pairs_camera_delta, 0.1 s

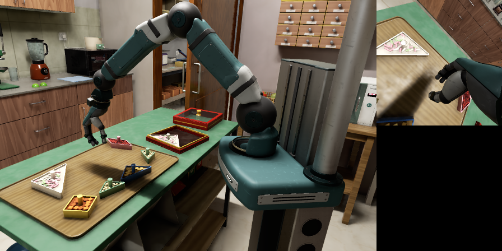R -340 60 969, 28 95 14, -85 17 50, 37, tips 15 21 124, 21 73 125, 4 73 125. Base. Camera 519, 4 -94 -34

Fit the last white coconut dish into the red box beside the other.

position x=-39 y=+12 z=-38 rotation rx=-0.4 ry=-3.3 rz=-1.3 thumb thumb_x=+0 thumb_y=+0 thumb_z=+0 index index_x=+0 index_y=+0 index_z=+0 middle middle_x=+0 middle_y=+1 middle_z=+0 | base forward=+0 left=+0 turn_left=+0.0
